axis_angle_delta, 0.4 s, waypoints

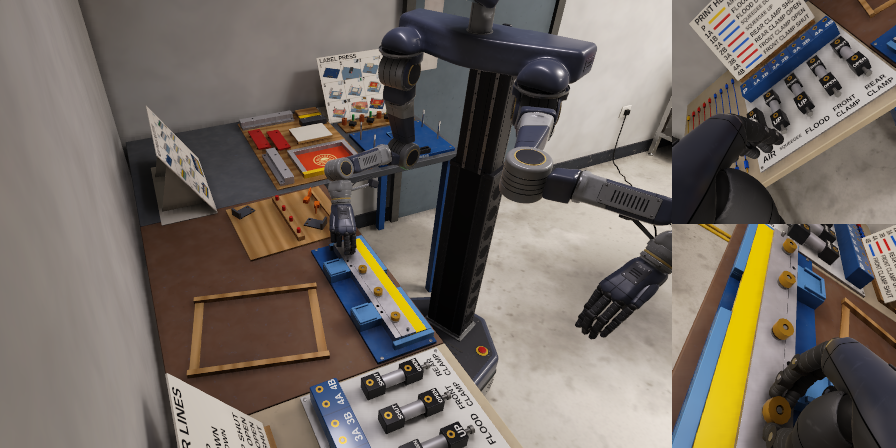R 390 -135 57, 0 0 -100, 66 75 -1, 20, tips 15 30 124, 24 65 126, 7 64 126, -10 40 66, -21 39 59. L 401 560 273, 0 0 -100, -92 38 0, 96, tips 15 12 123, 21 -106 124, 4 -106 125, -13 -107 122, -28 -104 102. Base. Camera 1257 632 1014, -58 -55 -60, -68 73 -1

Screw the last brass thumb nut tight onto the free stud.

right position: -0.1 -0.1 -0.1; rotation: -0.08 -0.07 -0.99 2.0; gripper: 0.1; thumb: 0.5 3.6 -1.6; index: -0.3 -2.2 -0.8; middle: -0.1 -1.9 -0.9; ring: 0.0 0.0 -0.4; little: 0.1 0.0 -0.3
left position: 0.0 0.0 0.0; rotation: 0.57 -0.82 0.02 0.1
base: 0.0 0.0 0.0
